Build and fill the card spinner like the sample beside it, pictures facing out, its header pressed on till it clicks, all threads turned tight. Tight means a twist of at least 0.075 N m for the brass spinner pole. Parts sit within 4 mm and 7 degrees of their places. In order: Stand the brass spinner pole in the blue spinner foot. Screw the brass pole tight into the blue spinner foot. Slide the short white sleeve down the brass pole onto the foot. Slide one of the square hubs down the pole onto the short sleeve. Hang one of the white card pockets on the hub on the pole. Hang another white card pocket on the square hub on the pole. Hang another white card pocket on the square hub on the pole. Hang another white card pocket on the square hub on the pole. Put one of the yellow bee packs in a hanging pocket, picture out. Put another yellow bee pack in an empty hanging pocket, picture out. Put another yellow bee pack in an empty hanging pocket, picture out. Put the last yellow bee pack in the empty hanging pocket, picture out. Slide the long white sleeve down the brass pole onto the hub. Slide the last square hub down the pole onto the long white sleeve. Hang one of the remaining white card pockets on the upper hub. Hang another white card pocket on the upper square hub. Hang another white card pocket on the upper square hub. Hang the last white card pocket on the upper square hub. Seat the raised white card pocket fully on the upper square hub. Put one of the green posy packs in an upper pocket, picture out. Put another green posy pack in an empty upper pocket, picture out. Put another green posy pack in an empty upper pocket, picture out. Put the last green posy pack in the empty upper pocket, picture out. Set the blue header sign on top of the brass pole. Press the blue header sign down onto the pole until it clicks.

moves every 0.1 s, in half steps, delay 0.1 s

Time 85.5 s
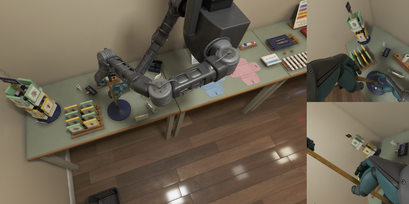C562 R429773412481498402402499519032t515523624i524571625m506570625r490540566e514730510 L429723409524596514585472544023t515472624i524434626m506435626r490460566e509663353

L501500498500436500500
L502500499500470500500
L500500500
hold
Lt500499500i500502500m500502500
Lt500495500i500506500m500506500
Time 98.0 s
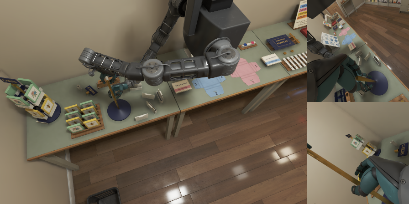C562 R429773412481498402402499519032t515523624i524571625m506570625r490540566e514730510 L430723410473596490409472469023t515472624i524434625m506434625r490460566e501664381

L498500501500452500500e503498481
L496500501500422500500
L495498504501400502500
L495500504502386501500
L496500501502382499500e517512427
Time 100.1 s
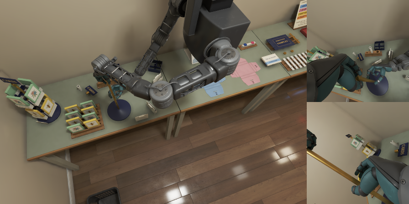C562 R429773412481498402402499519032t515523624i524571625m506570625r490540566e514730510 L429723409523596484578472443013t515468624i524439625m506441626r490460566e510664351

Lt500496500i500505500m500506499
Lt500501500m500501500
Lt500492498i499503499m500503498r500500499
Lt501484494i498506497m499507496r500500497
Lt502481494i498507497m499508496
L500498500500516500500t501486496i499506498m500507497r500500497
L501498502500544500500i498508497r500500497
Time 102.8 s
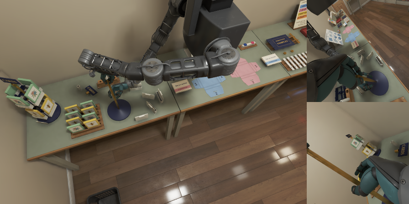C562 R429773412481498402402499519032t515523624i524571625m506570625r490540566e514730510 L429724410475596489412473460000t518461623i524440626m505455622r490457556e501664381

L502500499500500500500
Lt497486494i496518493
hold
Lt498483493i496519493m501496503
L500500500500500500500
hold
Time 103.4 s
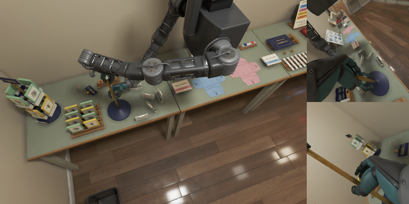C562 R429773412481498402402499519032t515523624i524571625m506570625r490540566e514730510 L430724410475596490412473460000t512462623i525441626m506453622r490457556e501664381

Lt499482493
hold
L500500500500500500500t499483493m500495503
Lt501483493
Lt501484493m500494503
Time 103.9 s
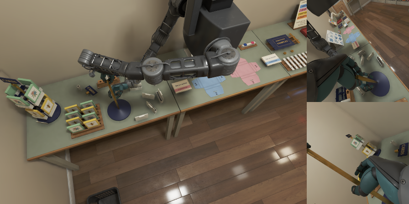C562 R429773412481498402402499519032t515523624i524571625m506570625r490540566e514730510 L430724410476597490412474460000t512462623i526442626m506453623r490457556e501664382

Lt502483493i494518492m500495502
Lt502485494i495516493m500497501
Lt501494498i499507498m500499501
Lt501501500i501500500m500499500
Lt501503500i501497500m500497500
Lt500504500i500495500m500495500
Lt501510500i500491499m500483501r500501504
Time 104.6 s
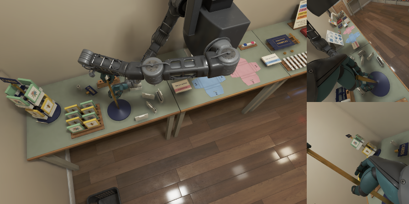C562 R429773412481498402402499519032t515523624i524571625m506570625r490540566e514730510 L430724410476597490412474460004t512465623i526440626m505451624r490457556e501664382

Lt502508501i498493499m501481501r500502506
Lt502504501i498497500m501488501r500502508
Lt502500501m501497501
Li499501500m500502500r500500504
Lm500502500r500500502
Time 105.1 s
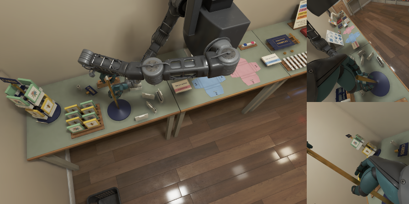C562 R429773412481498402402499519032t515523624i524571625m506570625r490540566e514730510 L430724410476597490412474460025t514473624i524433626m506432625r490460564e501664382

Li500501500
hold
Rt500495500i500504500m500505500
R504500515t500493500i500507500m500507500 L501490498499500502500
R507500535 L501476496497498503500
R514500558502500499500 L499462496
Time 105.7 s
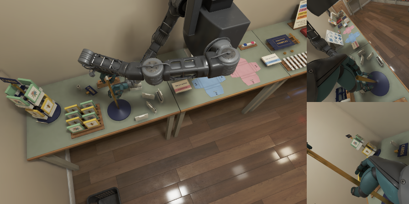C562 R430773414481498402402499519042t515518624i524576625m506575625r490540566e514730511 L430723410475596489412473461023t515472625i524434626m506434625r490460566e501663381

R517496572506498500500 L498458501
R525486568519494503500 L500464500
R532470549536488505500 L500474500
R541452522550484509500
R552440507558482513500 L500496500
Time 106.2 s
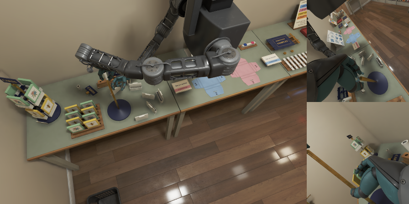C562 R435770429486516402401494514046t515516624i524578625m506577625r490540566e521729529 L429714409475596489413472460023t515472625i524434626m506434625r490460566e501660379

R553436496557482520500
R550438493556484522500
R537450490548486522500
R527464493538488519500 L500500500
R517478495525492514500
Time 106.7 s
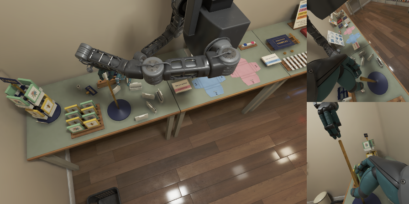C562 R448758428491557418403475493046t515516624i524578625m506577625r490540566e541731532 L430714409475596489413472460023t515472625i524434626m506434625r490460566e501659379

R509484495515496510500
R507494496507498504500
hold
hold
hold
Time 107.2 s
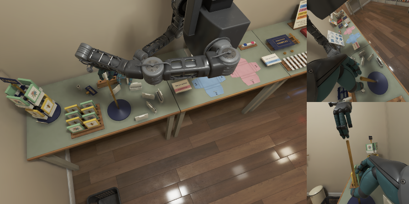C562 R449756428490564424405470487046t515516624i524578625m506577625r490540566e543731531 L429714410475596489413472460023t515472625i524434626m506434625r490460566e501659379

hold
hold
hold
R502500499
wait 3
B500500502
B501500508
B502500519
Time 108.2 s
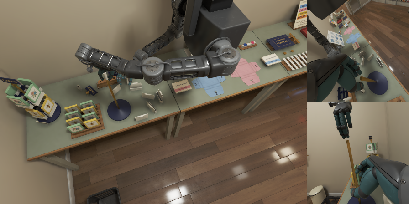C562 R450756428490564424405470487046t515516624i524578625m506577625r490540566e543731531 L430714409475596489413472460023t515472625i524434626m506434625r490460566e501659379

B504500532
R499500498 B505500545
B507499555
B508499563
B509499571
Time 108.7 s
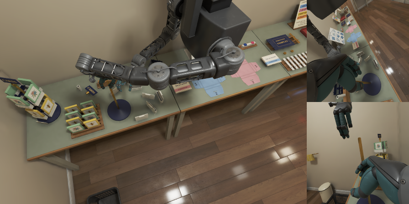C562 R451756413499564423408470476046t515516624i524578625m506577625r490540566e532731526 L434714392476596485418472450023t515472625i524434626m506434625r490460566e508659370

B509499577
B510498581
B510497583
B510496583
B509496582
